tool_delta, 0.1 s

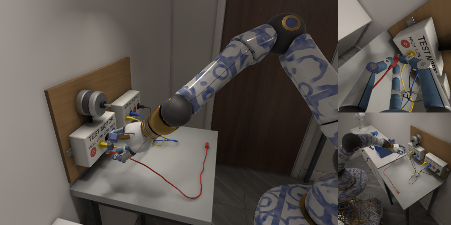R -153 377 503, -69 68 25, -2 -37 93, 15, tips 0 -11 150, 18 10 147, -10 10 150. Camera 505, 1 43 90, 100 -2 0

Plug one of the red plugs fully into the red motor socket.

R511502514503502498485t500509496i500500500m511487493
